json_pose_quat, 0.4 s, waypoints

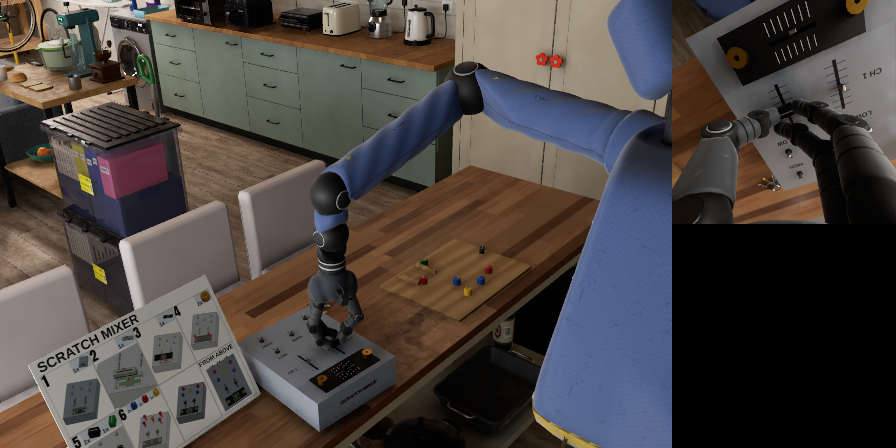R 708 60 106, 1 2 -100, 53 85 2, 2, tips 0 -16 176, 15 19 178, -15 -3 172. Base. Camera -265 1044 1087, 62 -64 -45, -73 -68 -5
{"arm": {"position": [0.708, 0.060, 0.106], "rotation": [0.002, 0.274, 0.962, 0.011], "gripper": 0.002, "thumb": [0.000, -0.016, 0.176], "index": [0.015, 0.019, 0.178], "middle": [-0.015, -0.003, 0.172]}, "base": [0.000, 0.000, 0.000]}

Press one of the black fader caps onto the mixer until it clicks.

{"arm": {"position": [0.709, 0.060, 0.100], "gripper": 0.000, "thumb": [0.000, 0.002, 0.168], "index": [0.015, -0.001, 0.170], "middle": [-0.015, -0.005, 0.171]}}
